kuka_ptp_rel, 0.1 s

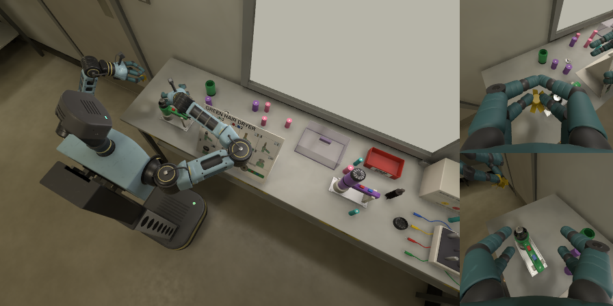R joints 86 46 -80 126 -112 48 -60, 459 30 1087, 43 69 -59, 85 -53 1, 74, tips 19 -45 131, 19 45 131, -19 44 131, -19 -45 131. L joints 22 42 7 136 -115 92 -82, 472 217 1121, 68 -42 -60, -53 -85 0, 0, tips 19 7 125, 19 -2 122, -19 -12 130, -19 12 130. Torso joints 699. Base. Camera -48 -567 1997, 35 21 -91, 47 -88 -2

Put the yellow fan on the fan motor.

R: PTP_REL {A1 0.93, A2 3.96, A3 1.24, A4 1.94, A5 1.69, A6 0.99, A7 0.49}
R: GRIP(74.3)
L: PTP_REL {A1 0.55, A2 -1.23, A3 -3.30, A4 -1.24, A5 -0.35, A6 -1.54, A7 -2.59}
L: SET_thumb({thumb_x 0.0, thumb_y 5.8, thumb_z 3.8})
L: SET_index({index_x 0.0, index_y -6.5, index_z 6.5})
L: SET_middle({middle_x 0.0, middle_y -5.7, middle_z 8.0})
L: SET_ring({ring_x 0.0, ring_y 5.9, ring_z 8.0})
